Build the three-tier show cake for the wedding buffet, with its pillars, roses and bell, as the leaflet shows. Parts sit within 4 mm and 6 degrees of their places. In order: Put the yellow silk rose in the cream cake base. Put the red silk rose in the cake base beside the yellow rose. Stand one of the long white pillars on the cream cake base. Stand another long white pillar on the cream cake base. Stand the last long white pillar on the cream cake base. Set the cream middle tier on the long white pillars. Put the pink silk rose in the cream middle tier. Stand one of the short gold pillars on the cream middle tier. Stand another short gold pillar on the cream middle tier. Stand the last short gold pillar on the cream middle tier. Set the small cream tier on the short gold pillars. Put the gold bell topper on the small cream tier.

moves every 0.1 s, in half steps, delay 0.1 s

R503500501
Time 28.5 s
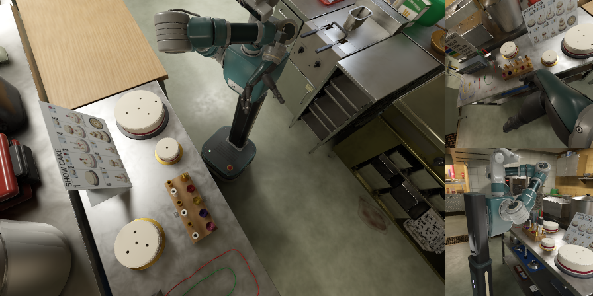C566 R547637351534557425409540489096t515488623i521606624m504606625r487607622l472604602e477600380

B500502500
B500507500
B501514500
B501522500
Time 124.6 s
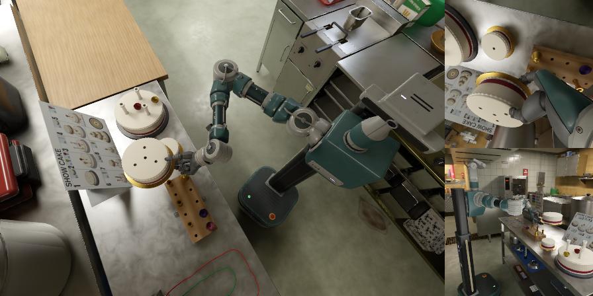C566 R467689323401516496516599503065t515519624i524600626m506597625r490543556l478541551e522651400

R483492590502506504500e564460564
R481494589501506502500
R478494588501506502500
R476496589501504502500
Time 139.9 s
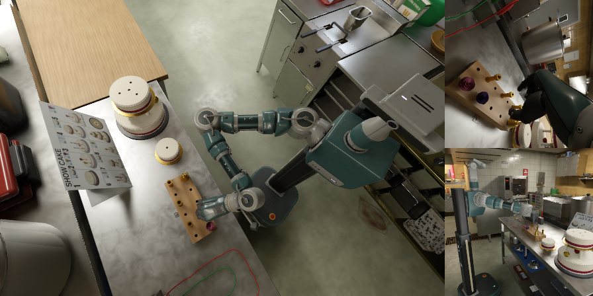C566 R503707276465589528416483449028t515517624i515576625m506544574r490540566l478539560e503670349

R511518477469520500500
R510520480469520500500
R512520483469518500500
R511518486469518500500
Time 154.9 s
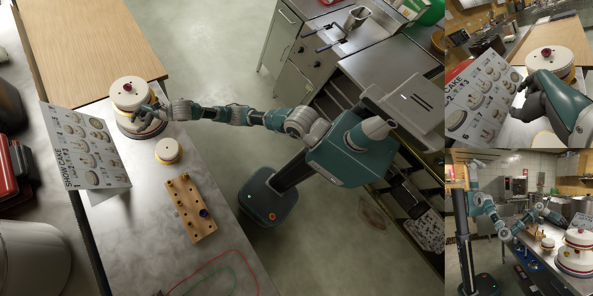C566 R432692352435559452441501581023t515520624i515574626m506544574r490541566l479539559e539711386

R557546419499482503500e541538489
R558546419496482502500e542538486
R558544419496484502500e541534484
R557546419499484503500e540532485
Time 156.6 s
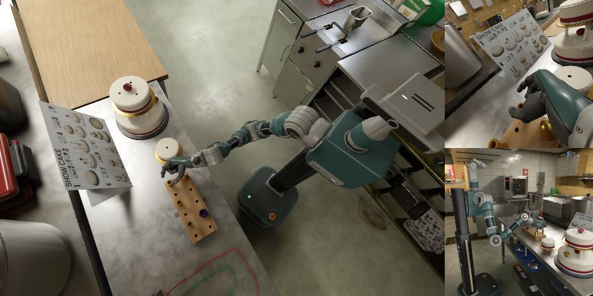C566 R462716308450554432420500559023t515520624i515574626m506544574r490541566l479539559e562728377

R502538499
R502534499
R502528499
R503518501
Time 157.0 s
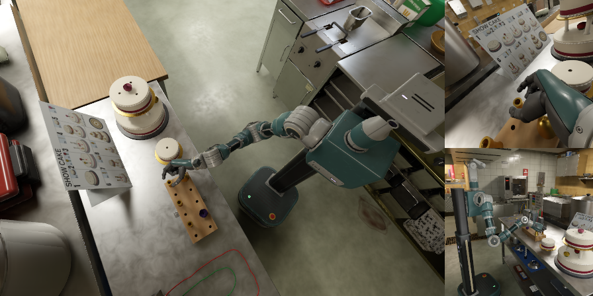C566 R462725308450554432420500559023t515520624i515574626m506544574r490541566l479539559e566730376

R503510501
hold
hold
Rt500503500i500496500
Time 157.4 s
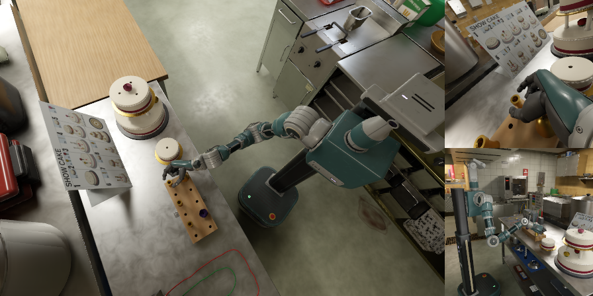C566 R462727309450554432420500559023t515520624i515574626m506544574r490541566l479539559e566730376

Rt500505500i500494500
Ri500494500
Rt500505500i500493500
Rt500504500i500493500
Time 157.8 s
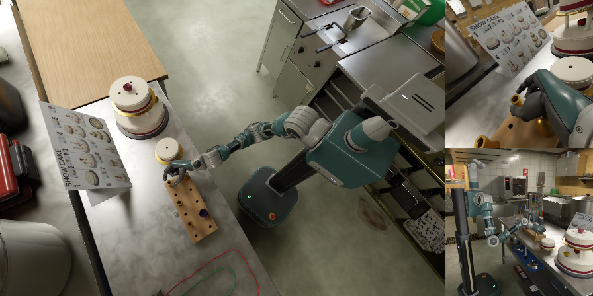C566 R462727309450554432420500559015t515525624i515567626m506544574r490541566l479539559e566730376

Rt500504500i500493500
Rt500504500i501493500
Rt500505500i501493500
Rt500504499i501495498
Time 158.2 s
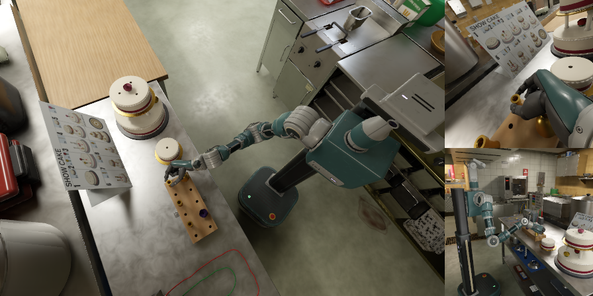C566 R462727309450554432420500559010t515528625i516561627m506544574r490541566l479539559e566730376

Rt501509497i501491496m500500498r500500498l500500498
Rt501514496i502487495m500500497r500500497
Rl501500497
R502496499i502487496m500500497r500500497
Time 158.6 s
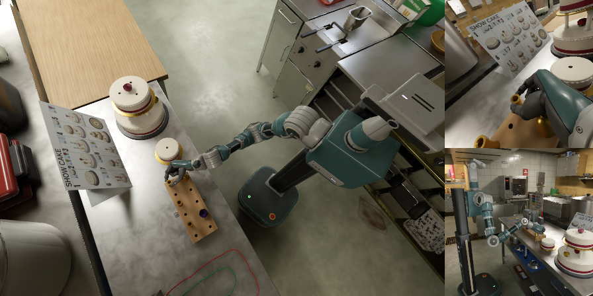C566 R462727309450554432420500559008t515529624i516560625m506544572r490541564l479539558e566730376

R503478501m500500497r500500497l501501497e486494509
R504456500m500500497e476490509
R503440501m500500497r499500497l500500498e470488506
R498432505m500500497l500500498e464486504
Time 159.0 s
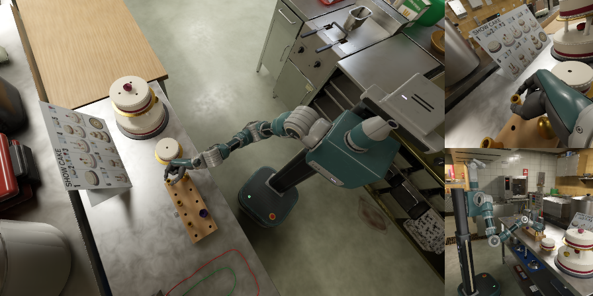C566 R462719309450554432420501560008t515529624i516560626m506544568r490540560l479540554e562728377

R490438520501504502500m500500497r500501497l500500498e466484508
R481450538501508502500e470484512
R468450558500512500500t502514496m500500497r500501498l500501499e469480515
R460448573500516500500e468476516
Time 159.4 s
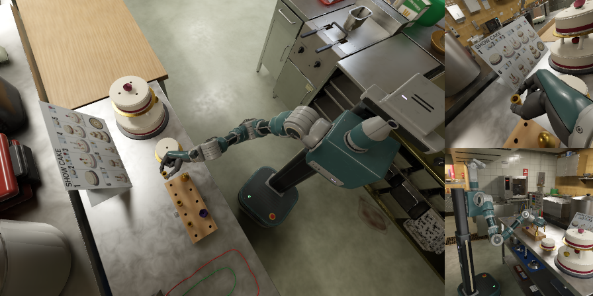C566 R458708315447554435422500563008t515529624i516560626m507544565r491541558l479540552e557726378

R454448580500518500500e467474518
R455448582500518500500m500501499r500501499l500501499e464474517
R455446582500518500500e463472516
R455444582501518502500e462470514
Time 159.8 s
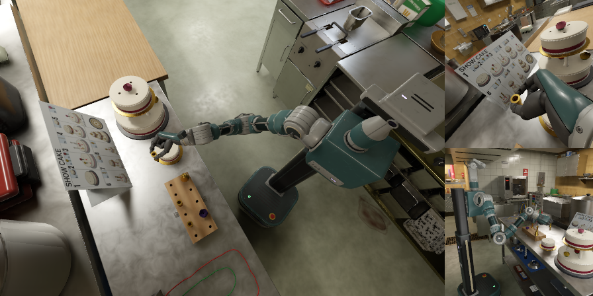C566 R447697332439554442431500572008t515529624i516560626m507545563r490542557l478541551e550721382

R454444580501518502500e462468514
R454446580500518500500e461466512
R453446583500518500500e461462512
R455446582500518500500
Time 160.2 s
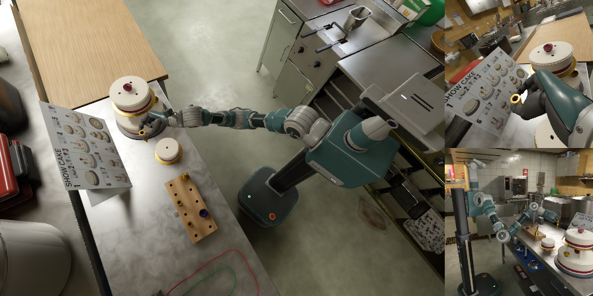C566 R436686350432554451441500581009t515529624i516560626m507545563r490542556l478541551e541714384

R455446582501518502500
R454448580503518501500
R452448581502518499500e463448516
R451450583500518500500e466444517
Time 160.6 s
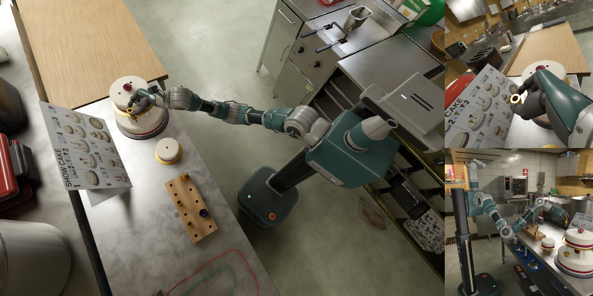C566 R425675368427555460452499588009t515529624i516560626m507545563r490542556l478541551e533705386

R451454583501518502500e467446514
R451460582501518502500e468444511
R450468580501518502500e471444509
R452478574500516500500e475444508
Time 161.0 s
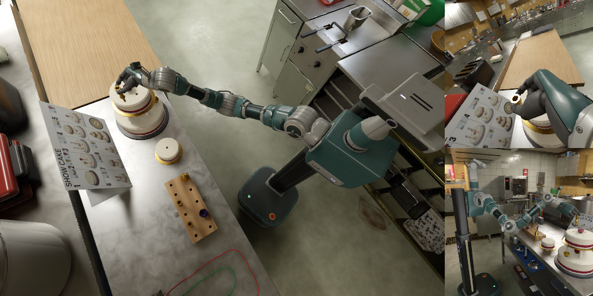C566 R411665389421555471465499594009t515529624i516560626m507545563r490542556l478541551e524689390

R462492558500512500500
R473504540501510502500
R485520520
R497526508
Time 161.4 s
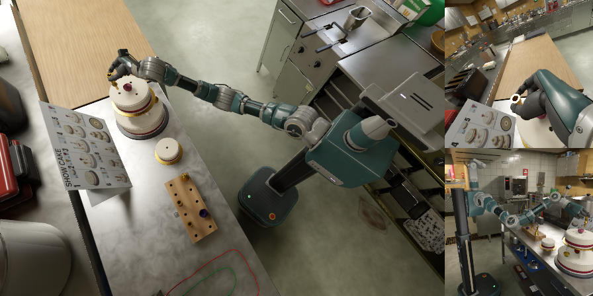C566 R404666399420555477472499596009t515529624i516560626m507545563r490542556l478541551e521684390

R503520501
hold
hold
R504498500
R504500500
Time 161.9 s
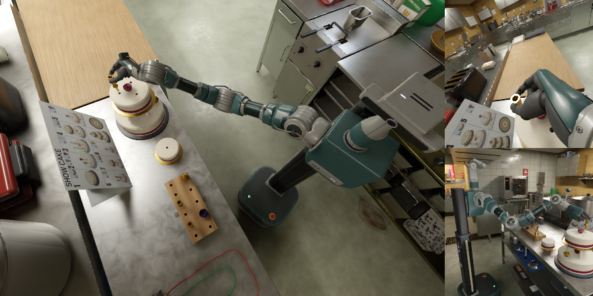C566 R404669399420555477472499596009t515529624i516560626m507545563r490542556l478541551e522685390

R504508498
R502518499
R502520499
R504518500
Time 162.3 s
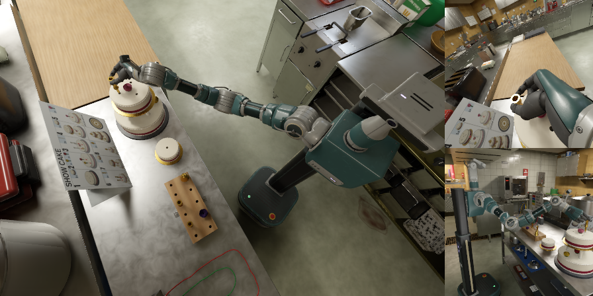C566 R403672399420555477472499596009t515529624i516560626m507545563r490542556l478541551e522687389

R504524500
R504530500
R504528500e505510502
R504524500
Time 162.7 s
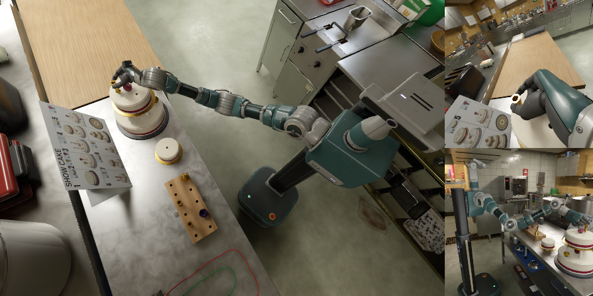C566 R403678399420555477472499596009t515529624i516560626m507545563r490542556l478541551e524691389

R504512500
R504502498
hold
hold
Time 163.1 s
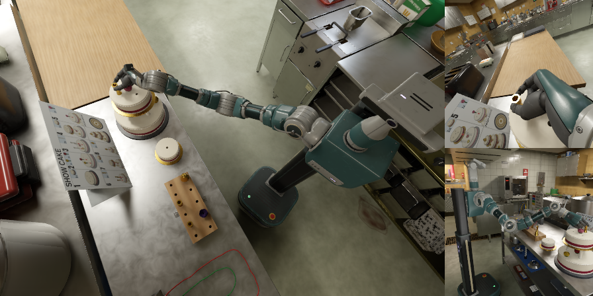C566 R403680399420555477472499596009t515529624i516560626m507545563r490542556l478541551e525692389

R503498501t501510498i501490497r499501500
Rt500503499i500497499r500501500
Rt500499500i500501500r500499500
Rt500499500r500499500
Rt500498500i500502500
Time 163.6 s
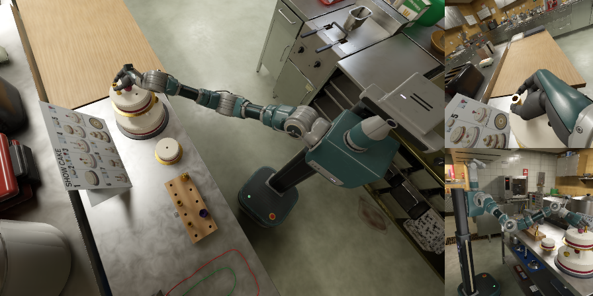C566 R403680399420555477472499596011t515528624i515561626m507545563r490542556l478541551e524692389

Rt500498500i500502500
Rt500495500i499507500m500500502r500500501l500499501
R504498500t500492500i500511500m500501504r500498503l501498503
Rt500494500m500499506r500499506l500498505
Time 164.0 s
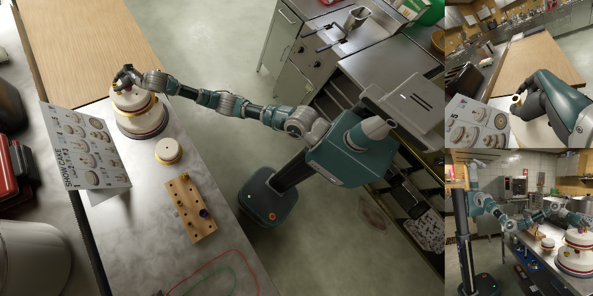C566 R403680399420555477472499596016t515524624i515566626m507545564r490542557l478541552e524692389

Rt500498500m500497506
Rm500498507r500500503
Rr500500502l501500502
R504494500r500500502
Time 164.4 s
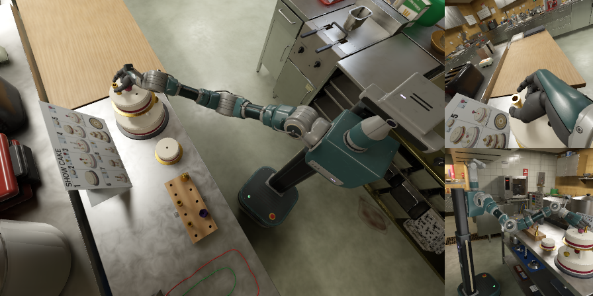C566 R403680399420555477472499596023t515520624i515574626m507543572r490540562l478539556e524692389

R504478500r500500502l501500502
R505458497r500500502l500500502
R514450491r500500502
R524456486500498500500m500500501
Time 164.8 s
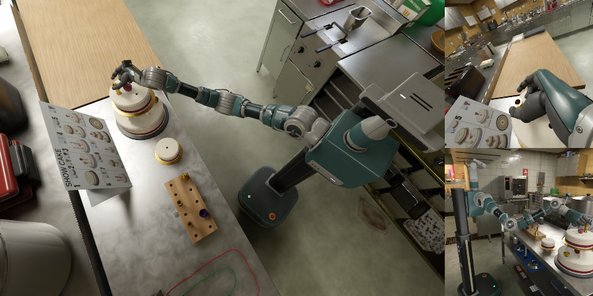C566 R404675399419555477472499596023t515521624i515574626m507543574r490540565l479539559e523690389

R532472478l500500501
R537490467500496500500e512516503
R545508447500494500500e520532499
R553520430500492500500e523544493
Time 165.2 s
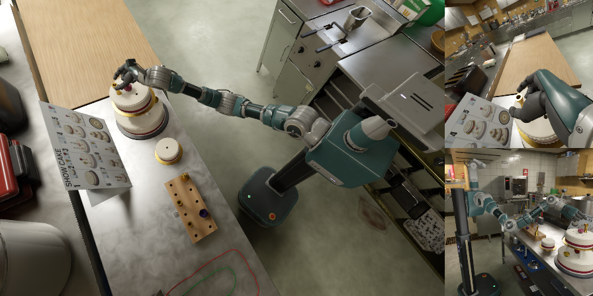C566 R410670392420555475470499595023t515521624i515574626m507543574r490540566l478539560e525691390

R555528420500492500500e527550487
R557534415498492501500e528548484
R555538411498492501500e528546484
R555540411499492498500e526542485
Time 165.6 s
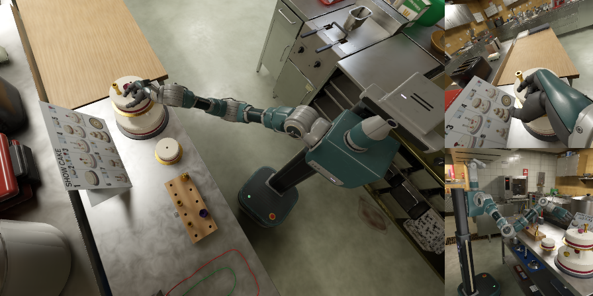C566 R424678372421554470464499593023t515521624i515574626m507543574r490540566l478539560e532704387

R555540411499492498500e525538483
R555538411500490500500e527536483
R553538412500490500500e524534482
R554540414500492500500e522532481
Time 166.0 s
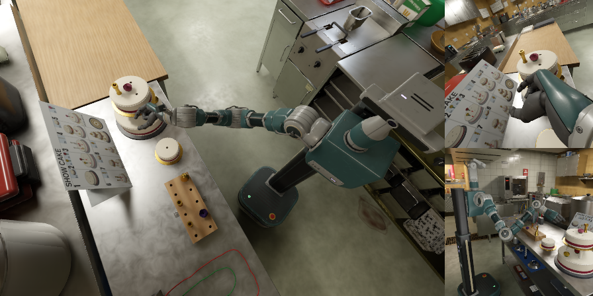C566 R434685355423554466459499591023t515521624i515574626m507543574r490540566l478539560e536710384

R554540414500492500500e521530479
R553538412500492500500e520528477
R553538412500492500500e519526475
R553538412500490500500e520524473
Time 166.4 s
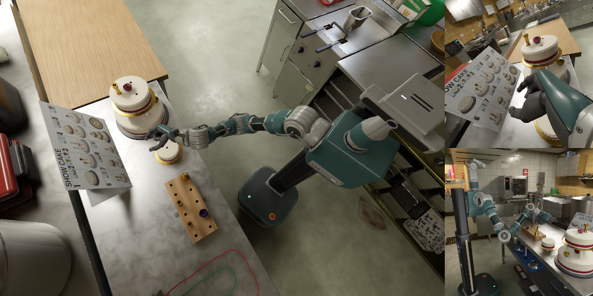C566 R447695334426554461453499588023t515521624i515574626m507543574r490540566l478539560e542718377

R554538414499490498500e519524471
R554540414499492498500e518524469
R553540412500492500500e517524465
R553538412500492500500e518524463
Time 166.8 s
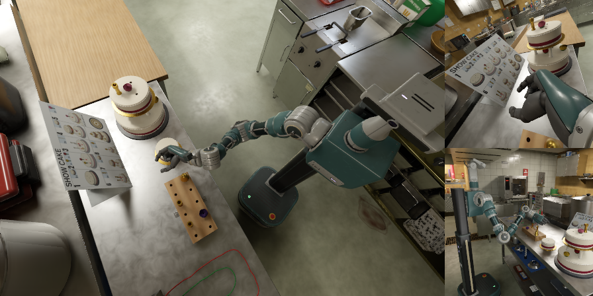C566 R457703317428555457449500586023t515521624i515574626m507543574r490540566l478539560e545722372

R554538414500492500500e519522462
R554538414500492500500e518522460
R550536420500492500500e519520462
R545532427500492500500e518516464
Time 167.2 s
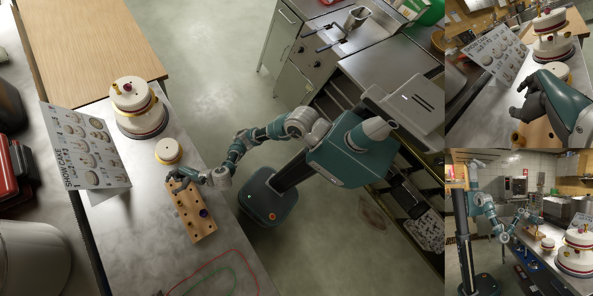C566 R470712296431555453443500582023t515521624i515574626m507543574r490540566l478539560e550728361

R536524445500494500500e514512473
R525516464500496500500e509508482
R514506482
hold
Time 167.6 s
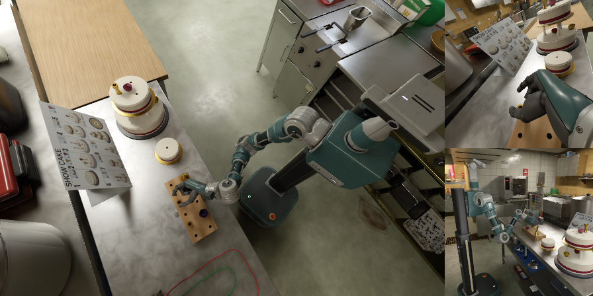C566 R475716287432555451441499581023t515521624i515574626m507543574r490540566l478539560e553730356

R502500499
hold
R503502501
R504514500
R504526500498500501500
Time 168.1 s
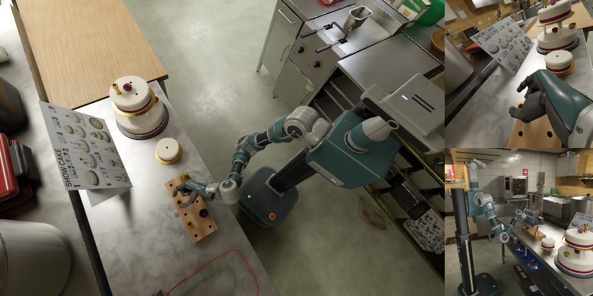C566 R475717287433555451441500580023t515521624i515574626m507543574r490540566l478539560e553730356

R503534501
R503534501
R503528501e505500511
R503518501
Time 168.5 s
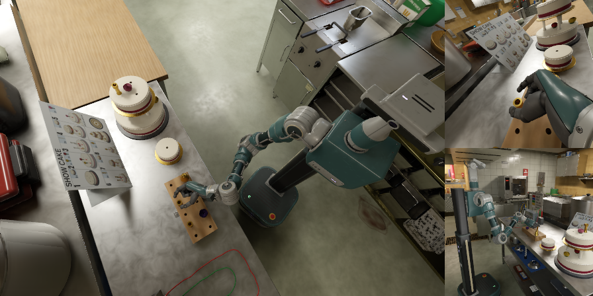C566 R475724287432554450441500580023t515521624i515574626m507543574r490540566l478539560e556731358

R503508501
hold
hold
Rt500503500i500496500
Rt500505500i500494500
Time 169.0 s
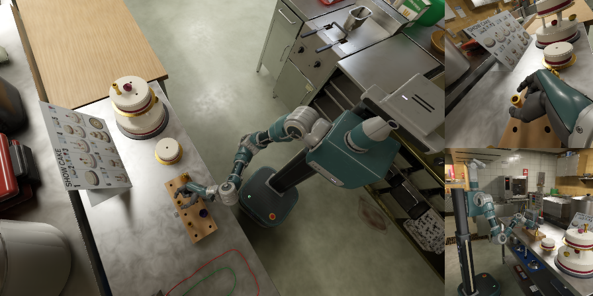C566 R475726287432554450441500580023t515521624i515574626m507543574r490540566l478539560e556731359

Rt500505500i500494500
Rt500505500i500494500
Rt500504500i500494500
Rt500504500i500494500
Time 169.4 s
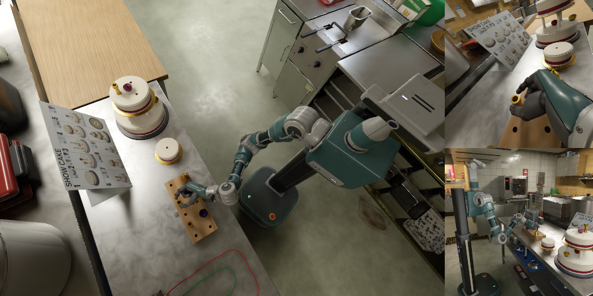C566 R475726287432554450441500580013t516526624i516566626m507543574r490540566l478539560e556731359

Rt499504500i500493500
Rt499500500
Rt500505499i501494498m500500499
Rt501511497i501490496m500500497r500500497l501500498
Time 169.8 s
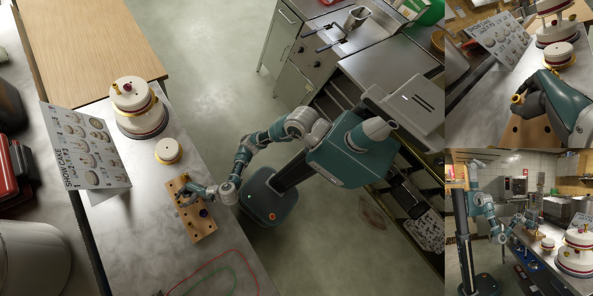C566 R475726287432554450441500580010t515528625i515562627m507543574r490540566l478539560e556731359

R502496499t502516495i502488495
R504478498i502489496m500500497r500500497l501501497
R504458500i502488496m500500497r500500497l501500497
R504442503i502487496m500500497r500500497
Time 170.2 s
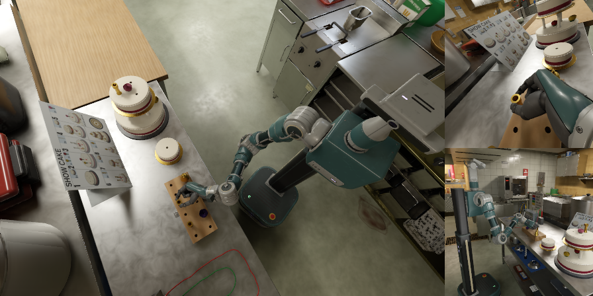C566 R475725287432554450441500581008t515529624i516561625m507543572r490540563l479539557e556731358

R501434506t501513497m500500497r500500497l500500498e472490487
R493440521501502502500m500500497r500500497l500500498e471486500
R486454540500504500500e478488515
R479460563500508500500t501514496m500500497r500501497l500501498e483488528
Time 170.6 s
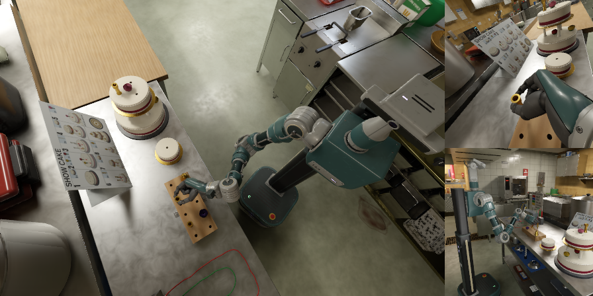C566 R474712289432554451441500581008t515529624i515561625m507544568r490540560l479539554e551730356

R472458580500510500500e485484538
R469454588500510500500m500500497l500501498e485482543
R468454591501510502500e485480543
R468454591501512502500m500501498r499501499l500501499e484480541
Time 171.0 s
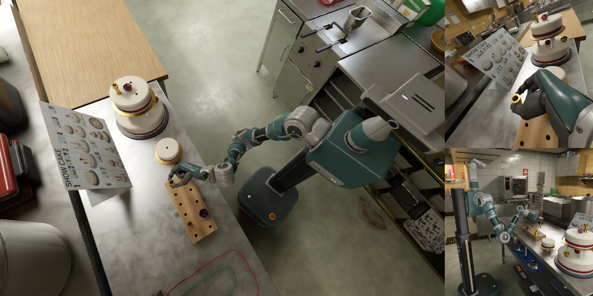C566 R467702308429554456447500585008t515529624i515561625m507544564r490541557l479541552e547725366

R466454592500512500500e485480538
R466454592500510500500e486480536
R466454592500510500500e487478533
R468454591500512500500e488478530
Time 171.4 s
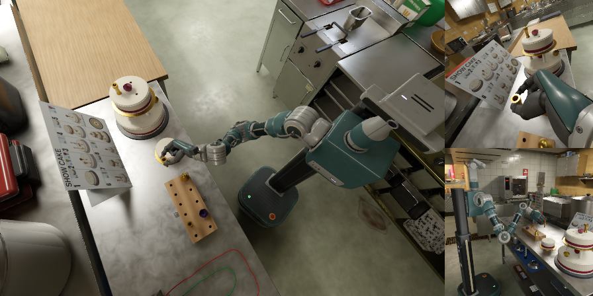C566 R459692328426554461454500589008t515529624i515561625m507545563r490542556l478541551e544721374

R468454591501512502500e486476527
R467454589501512502500e484478526
R467454589500512500500e483476524
R466454592500512500500e482474522
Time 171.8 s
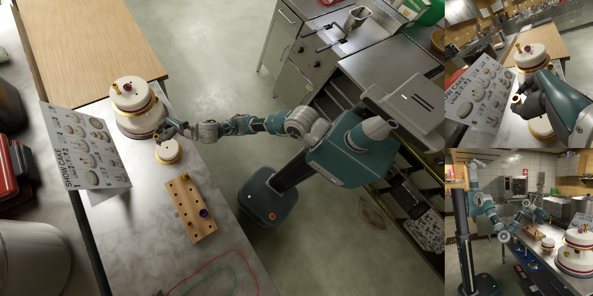C566 R452684346423554467460500592008t515529624i515561625m507545563r490542556l478541551e541717378

R466454592500510500500e481474520
R468456591500510500500e481472520
R466456592501512502500e478468519
R464456591501512502500e477466518
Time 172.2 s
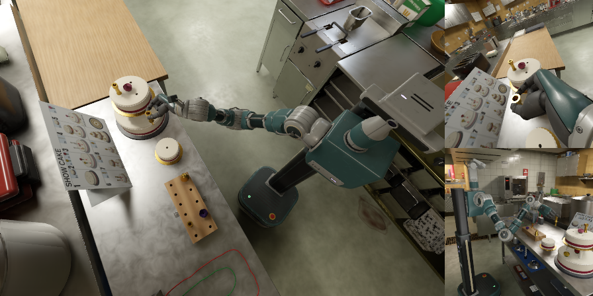C566 R443675366421555473468500595008t515529624i515561625m507545563r490542556l478541551e537711383

R461460590501512502500e477464518
R459464591501512502500e477462518
R457470590500512500500e477460516
R450476589500512500500e476458514
